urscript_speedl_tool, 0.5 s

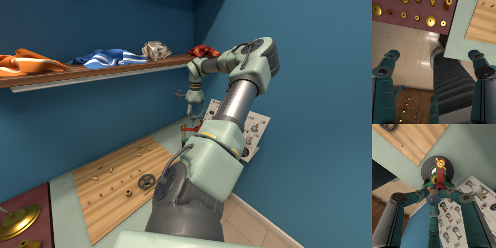R 44 337 611, 0 100 -1, 56 1 83, 24, tips 0 -21 146, 17 10 145, -17 10 145. L -423 310 -19, 0 100 0, 10 0 99, 142, tips 0 82 147, 71 -41 147, -71 -41 147. Base. Head -84 32. Camera 636, 0 53 85, 100 0 0

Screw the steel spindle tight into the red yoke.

speedl(in_tool([-0.009, 0.030, 0.022, 0.00, 0.02, -0.06]), a=5) # right
rq_move(239) # right
set_thumb([0.000, 0.000, 0.000]) # right
set_index([0.000, 0.000, 0.000]) # right
set_middle([0.000, 0.000, 0.000]) # right
speedl(in_tool([0.000, 0.001, 0.000, 0.00, 0.00, 0.00]), a=5) # left
rq_move(0) # left
set_thumb([0.000, 0.000, 0.000]) # left
set_index([0.000, 0.000, 0.000]) # left
set_middle([0.000, 0.000, 0.000]) # left
set_base([0.000, 0.000, 0.000])
set_head([0.00, 0.00])
